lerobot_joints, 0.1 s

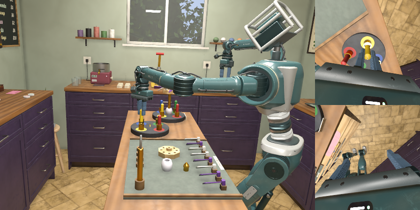R joints -22 128 34 113 -55 83 -141, 383 -291 1139, 0 0 -100, 0 -100 0, 110. L joints 88 47 -85 68 87 -94 107, 561 357 997, -1 1 -100, 100 -7 -1, 16. Torso joints 419. Base. Camera -249 1377 1368, 56 -80 -24, -81 -58 4
{"right_j1.pos": -21.6, "right_j2.pos": 128.3, "right_j3.pos": 33.9, "right_j4.pos": 112.7, "right_j5.pos": -54.9, "right_j6.pos": 82.6, "right_j7.pos": -141.2, "right_grip.pos": 100, "left_j1.pos": 88.4, "left_j2.pos": 47.2, "left_j3.pos": -84.9, "left_j4.pos": 68.0, "left_j5.pos": 87.3, "left_j6.pos": -93.8, "left_j7.pos": 106.6, "left_grip.pos": 15, "t1.pos": 419.0, "forward.pos": 0.0, "left.pos": 0.0, "turn_left.pos": 0.0}

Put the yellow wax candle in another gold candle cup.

{"right_j1.pos": -21.6, "right_j2.pos": 128.3, "right_j3.pos": 33.9, "right_j4.pos": 112.7, "right_j5.pos": -54.9, "right_j6.pos": 82.6, "right_j7.pos": -141.2, "right_grip.pos": 100, "left_j1.pos": 87.9, "left_j2.pos": 47.2, "left_j3.pos": -84.9, "left_j4.pos": 68.0, "left_j5.pos": 87.1, "left_j6.pos": -93.3, "left_j7.pos": 106.6, "left_grip.pos": 0, "t1.pos": 418.9, "forward.pos": 0.0, "left.pos": 0.0, "turn_left.pos": 0.0}
